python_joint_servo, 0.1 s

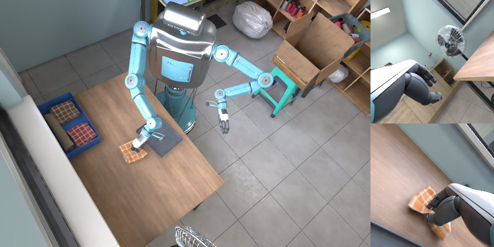R joints 67 -2 -65 49 8 -83 88, 652 -89 17, 6 -5 -100, 78 -63 7, 9, tips 15 32 125, 21 56 126, 4 55 126. L joints 46 80 -88 139 -35 -88 114, 426 379 114, 59 26 -77, -70 -31 -64, 28, tips 15 -25 125, 21 -68 125, 4 -68 125. Torso joints 257. Base. Camera 1244 135 1505, -50 0 -87, -23 97 13
right.servo_j([1.168, -0.028, -1.134, 0.863, 0.137, -1.452, 1.536])
right.gripper.move(0.009)
right.move_thumb(0.015, 0.032, 0.125)
right.move_index(0.021, 0.056, 0.126)
right.move_middle(0.004, 0.055, 0.126)
left.servo_j([0.799, 1.395, -1.545, 2.419, -0.607, -1.528, 1.996])
left.gripper.move(0.028)
left.move_thumb(0.015, -0.025, 0.125)
left.move_index(0.021, -0.068, 0.125)
left.move_middle(0.004, -0.068, 0.125)
torso.move(0.257)
base.move(0.000, 0.000, 0.000)

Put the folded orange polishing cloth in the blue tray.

right.servo_j([1.169, -0.028, -1.133, 0.854, 0.138, -1.443, 1.533])
right.gripper.move(0.000)
right.move_thumb(0.016, 0.038, 0.124)
right.move_index(0.021, 0.048, 0.125)
right.move_middle(0.004, 0.048, 0.125)
base.move(0.000, 0.000, 0.001)
